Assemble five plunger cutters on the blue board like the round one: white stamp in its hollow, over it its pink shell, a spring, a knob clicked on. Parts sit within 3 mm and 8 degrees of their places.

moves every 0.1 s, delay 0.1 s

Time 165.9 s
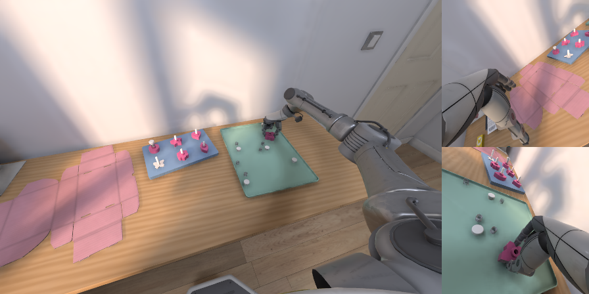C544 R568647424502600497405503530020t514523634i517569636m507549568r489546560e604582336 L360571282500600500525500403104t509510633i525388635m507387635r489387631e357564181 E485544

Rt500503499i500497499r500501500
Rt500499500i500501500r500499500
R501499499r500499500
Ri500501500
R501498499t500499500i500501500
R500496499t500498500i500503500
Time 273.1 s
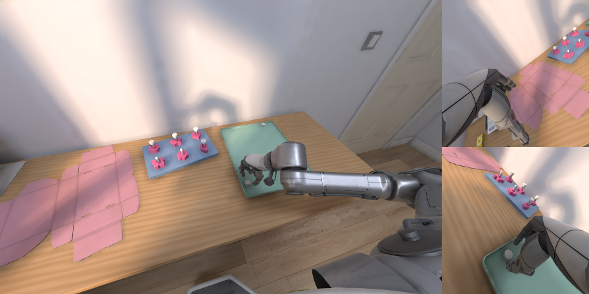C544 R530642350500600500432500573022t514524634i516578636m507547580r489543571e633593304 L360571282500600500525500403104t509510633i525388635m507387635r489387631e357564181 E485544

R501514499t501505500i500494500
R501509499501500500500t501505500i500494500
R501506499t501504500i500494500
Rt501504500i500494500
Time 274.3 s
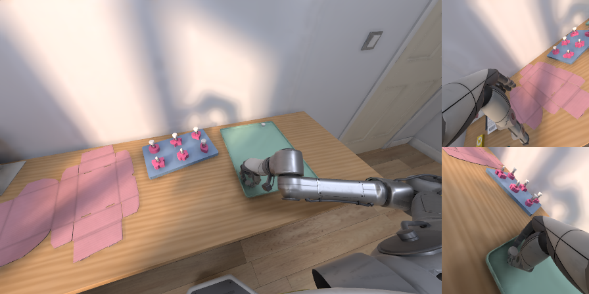C544 R530645350500600500432500573008t516533634i517568636m507548576r489543567e632595303 L360571282500600500525500403104t509510633i525388635m507387635r489387631e357563181 E485544

R490462505500497500500
R480457510500496500500t501508498m500500497r500501497
R466459517500495500500
R454465522500494500500t501508498m500500497r500501497
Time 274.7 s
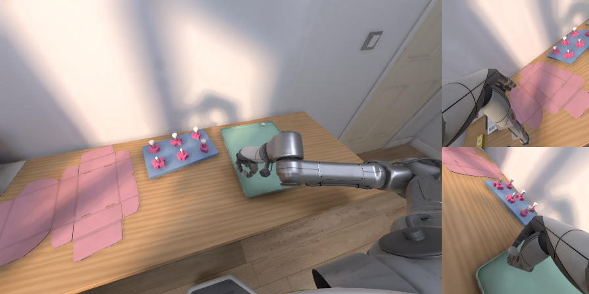C544 R522629354500600501428500569009t516533634i517568636m507548572r489544563e626588316 L360571282500600500525500403104t509510633i525388635m507387635r489387631e357563181 E485544

R445474527500494500500t501508498m500500497
R441483529500495500500
R439491529500495501500t501508498m500501497r500501499
R439496529500494501500
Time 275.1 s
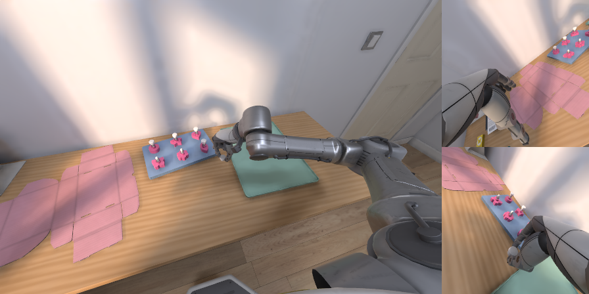C544 R498622366501600500423501563009t516533634i517568636m507548569r489545561e603589334 L360571282500600500525500403104t509510633i525388635m507387635r489387631e357563181 E485544

R439499529501494501500
R440501530501495501500
R444504528501496501500
R450506525501496501500
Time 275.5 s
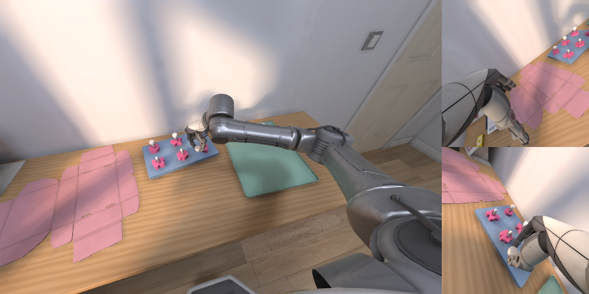C544 R473622378501600499418501557009t516533634i517568636m507549567r489546561e578589345 L360571282500600500525500403104t509510633i525388635m507387635r489387631e357564181 E485544

R459509520501496501500
R469511516501497501500
R483513510
R493512505
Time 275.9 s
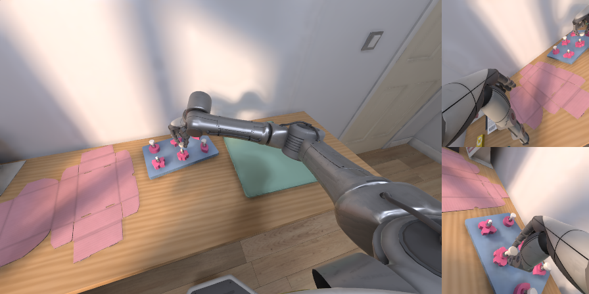C544 R459627385501600499415501553009t516533634i517568636m507549567r489546561e564589347 L361571282500600500525500403104t509510633i525388635m507387635r489387631e358564181 E485544

R499508501501500501500
R501503500
hold
hold
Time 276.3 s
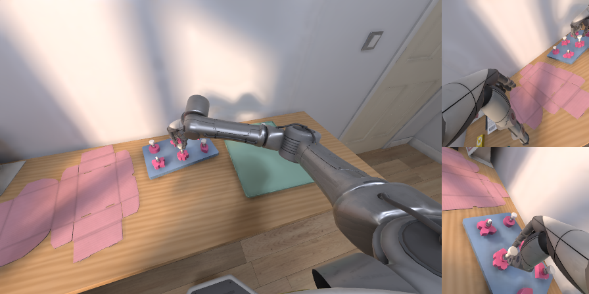C544 R458628385500600500415500553009t516533634i517568636m507549567r489546561e563591346 L361571282500600500525500403104t509510633i525388635m507387635r489387631e357564181 E485544

hold
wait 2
R503499500
hold
hold
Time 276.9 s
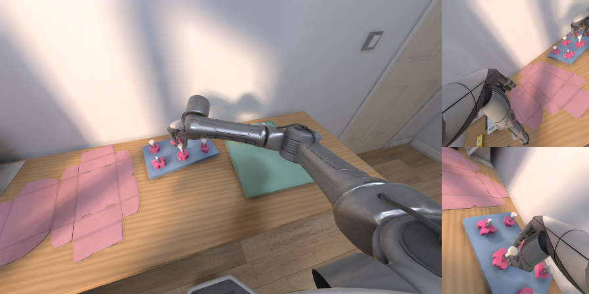C544 R458628386500600500415500553009t516533634i517568636m507549567r489546561e564591346 L361571282500600500525500403104t509510633i525388635m507387635r489387631e357564181 E485544

hold
R502501499
R502504500
R502506500e500500500
R502506499
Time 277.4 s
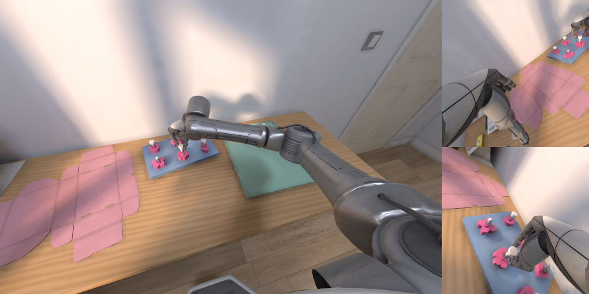C544 R459630386500600500415500553009t516533634i517568636m507549567r489546561e564591346 L361571282500600500525500403104t509510633i525388635m507387635r489387631e357564181 E485544

R502504499
R501503499
R501503499
hold
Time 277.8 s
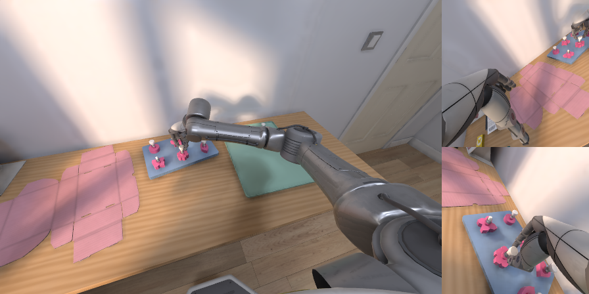C544 R459631386500600500415500553009t516532634i517568636m507549567r489546561e564591346 L361571282500600500525500403104t509510633i525388635m507387635r489387631e357564181 E485544

hold
hold
hold
hold
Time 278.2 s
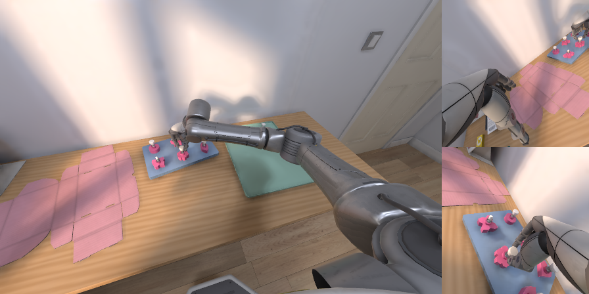C544 R459632386500600500415500553009t516532634i517568636m507549567r489546561e564592346 L361571282500600500525500403104t509510633i525388635m507387635r489387631e357564181 E485544

Rt500504499i500496499
R501500500t500501500i500499500
R501501500t500499500i500501500
R501501499
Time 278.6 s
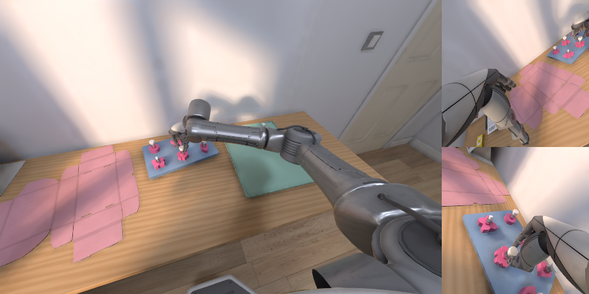C544 R459632386500600500415500553011t515531634i517569636m507549567r489546561e564592346 L361571282500600500525500403104t509510633i525388635m507387635r489387631e357564181 E485544

Rt500499500i500501500
R501499499t500499500i500501500
R501497499t499496500i500504500
R501494500
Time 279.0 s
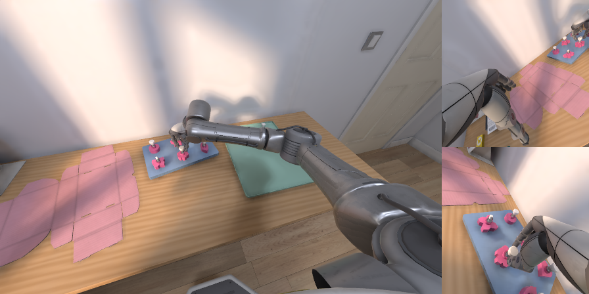C544 R459632386500600500415500553013t515530634i517570636m507549567r489546561e564592346 L361571282500600500525500403104t509510633i525388635m507387635r489387631e357564181 E485544

R501489500t500498500m500499503r500499503
R501487501m500499506r500499506
R501490500m500500506r500498507
R501495500m500499504r500499506
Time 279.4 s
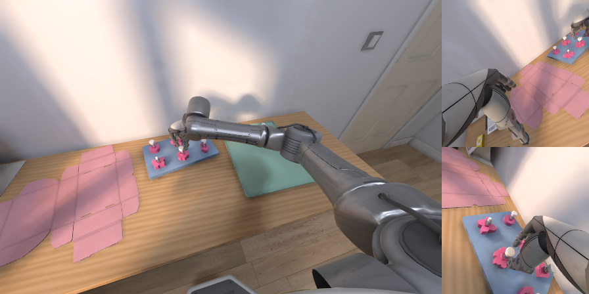C544 R459628386500600500415500553017t515528634i517574636m507548573r489544566e564590347 L361571282500600500525500403104t509510633i525388635m507387635r489387631e357564181 E485544

Rm500500502r500499504
Rm500500502r500500503
Rt500502500i499497500m500500506
Rt501506500i500494500
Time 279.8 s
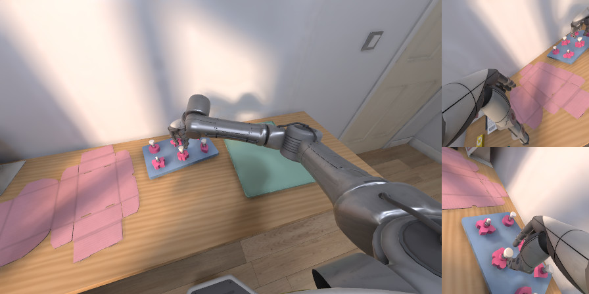C544 R459628386500600500415500553016t515528634i517574636m507547575r489543571e564590347 L361571282500600500525500403104t509510633i525388635m507387635r489387631e357564181 E485544

Ri500493500
Rt501505500i501493500
Rt501504500i501493500
Rt501504500i501493500
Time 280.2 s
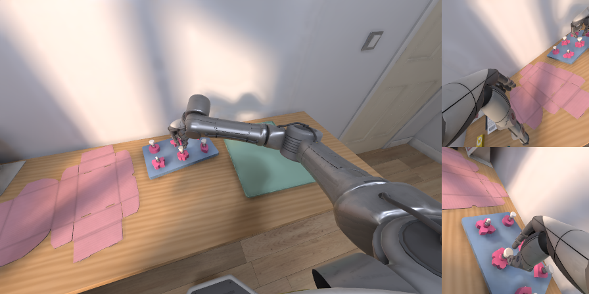C544 R459628386500600500415500553006t516534634i517566636m507547580r489544571e564590347 L361571282500600500525500403104t509510633i525388635m507387635r489387631e357564181 E485544

Rt501504500i501493500
Rt501504500i501493499
Rt501504500i500494499
Rt501504500
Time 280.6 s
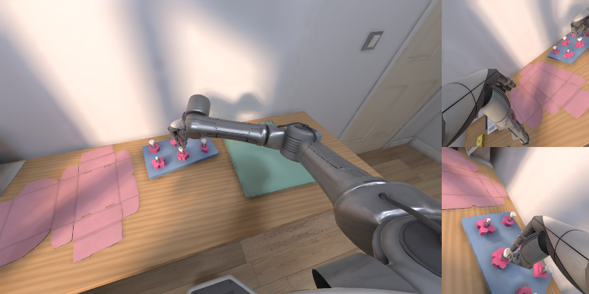C544 R459628386500600500415500553000t517539634i518557636m507547580r489544571e564590347 L361571282500600500525500403104t509510633i525388635m507387635r489387631e357564181 E485544

Rt501504500
R501502499t501505500i500499500
R501505499t500502499i500497499
R501508500t500505498i501494498m500500498r500500498
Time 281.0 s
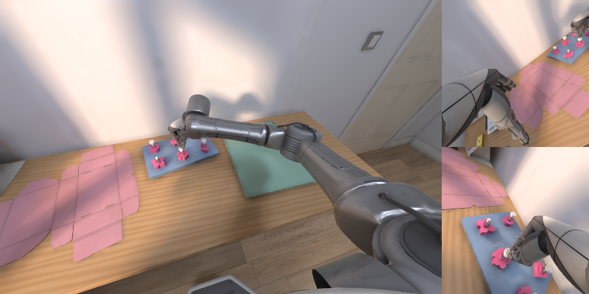C544 R459629386500600500415500553000t517542635i518556636m507547580r489544571e564590347 L361571282500600500525500403104t509510633i525388635m507387635r489387631e357564181 E485544

R502512499t501507498i501494498m500500497r500500497
R502515499t501509498i501494498m500500496r500500497
R503518499t501514496i502487495m500500497r500500497
Rt501514495m500500497r500500497
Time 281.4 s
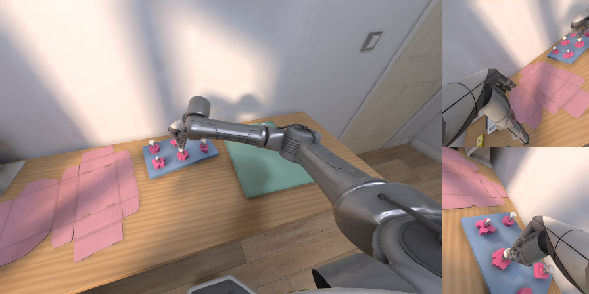C544 R458629387499600501415499553000t517541635i518553635m507547576r489544568e564591347 L360571282500600500525500403104t509510633i525388635m507387635r489387631e357564182 E485544

R503516499t501514495m500500497r500500497
R503510499t501515495m500500497r500500497
R503503498t502515495m500500497r500501497
R503498498
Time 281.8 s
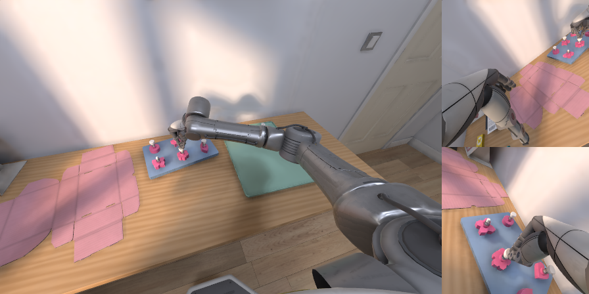C544 R458629387499600500415499553000t517541635i518552635m507547573r489544564e564591347 L360571282500600500525500403104t509510633i525388635m507387635r489387631e357563182 E485544

R503494498t502515496m500500497r500501498
R502494498t501508498i500498499m500501499r500501500
Rt501507498i500499500m500500502r500500503
R501498499t501505499i500502501m500500506r500499505
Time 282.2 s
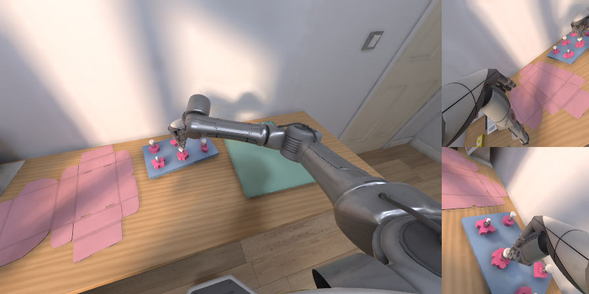C544 R459628386500600500415500553000t517541635i518552635m507548570r489545563e564590347 L361571282500600500525500403104t509510633i525388635m507387635r489387631e357564181 E485544

Ri500501500m500499506r500499505
Rt501510497i501493498
Rt501510497m500500499r500500499
Rt501505499i500499500m500501500r499500500
